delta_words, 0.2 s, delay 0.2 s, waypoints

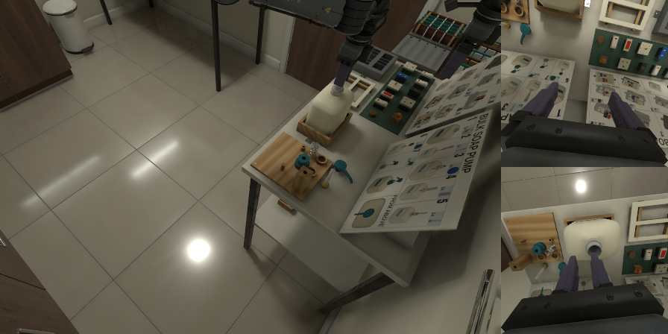R 303 497 682, 0 100 0, 57 0 82, 26. L 577 415 656, 0 100 0, 63 0 78, 94. Base. Camera 1505, 5 82 57, 100 -6 0

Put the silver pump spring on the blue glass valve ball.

R left 30 down 18 near 68 ccw 15 open 19 L right 0 B501500500
